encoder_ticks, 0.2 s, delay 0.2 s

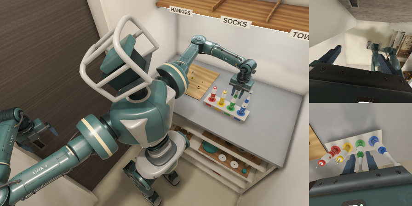R joints 101 71 82 110 -92 -87 -98, -172 -540 163, 0 -1 -100, -99 -10 0, 32. L joints 24 103 -13 123 -74 93 -151, 311 402 251, 0 0 -100, 0 -100 0, 110. Torso joints 395. Base. Camera -375 241 943, 51 -40 -76, -69 -72 -9
3193,2861,2984,3304,1003,1063,933,32,2325,3220,1895,3449,1208,3104,335,110,395,0,0,2048

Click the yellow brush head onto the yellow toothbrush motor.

3180,2859,2943,3317,988,1012,922,32,2325,3220,1895,3450,1208,3104,335,110,395,0,0,2048
